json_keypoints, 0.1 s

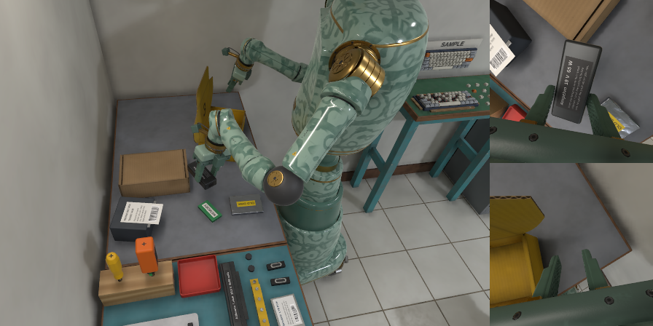R 406 -247 135, 40 -10 -91, 0 -99 11, 32. L 402 268 141, 23 13 -97, -69 -68 -25, 49. Base. Camera 229 1007 990, 5 -69 -72, -99 -13 6
{"right": {"points": [357.6, -235.1, 243.9, 406.1, -220.8, 132.0, 406.0, -272.7, 137.5]}, "left": {"points": [374.5, 252.5, 256.5, 377.8, 244.3, 132.0, 425.3, 291.1, 149.3]}, "base": [0.0, 0.0, 0.000]}

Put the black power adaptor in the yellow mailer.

{"right": {"points": [357.5, -235.2, 243.9, 406.0, -220.8, 132.1, 405.9, -272.7, 137.5]}, "left": {"points": [364.2, 204.8, 257.5, 372.7, 202.9, 134.9, 403.1, 244.8, 148.0]}}
